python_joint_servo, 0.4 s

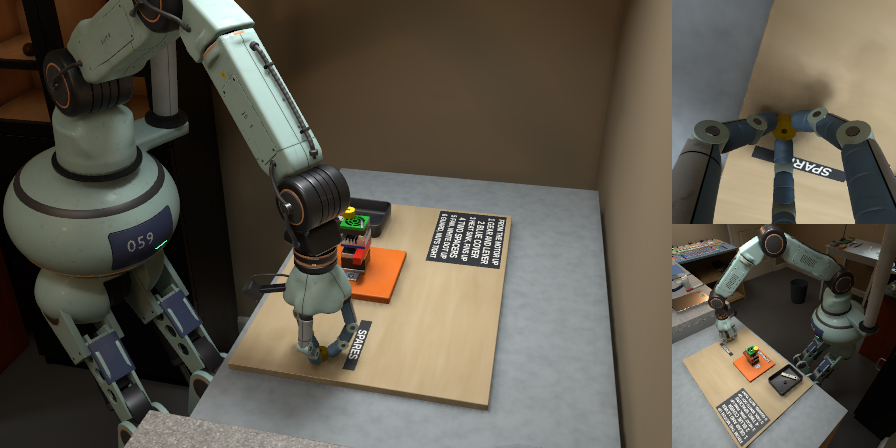R joints 7 44 84 1 43 -113, 550 -70 29, 0 0 -100, -27 96 0, 16, tips 0 -15 146, 14 8 146, -15 8 146. Torso joints 251. Base. Camera 1110 -698 717, -56 67 -49, 78 63 -3
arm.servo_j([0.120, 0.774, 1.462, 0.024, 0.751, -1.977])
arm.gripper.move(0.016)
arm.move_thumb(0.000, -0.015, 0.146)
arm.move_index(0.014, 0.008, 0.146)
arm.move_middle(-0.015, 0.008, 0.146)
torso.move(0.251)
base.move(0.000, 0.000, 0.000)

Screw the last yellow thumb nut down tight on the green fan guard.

arm.servo_j([0.120, 0.738, 1.466, 0.023, 0.783, -1.976])
arm.gripper.move(0.001)
arm.move_thumb(0.000, -0.005, 0.141)
arm.move_index(0.001, 0.000, 0.138)
arm.move_middle(-0.001, 0.001, 0.139)
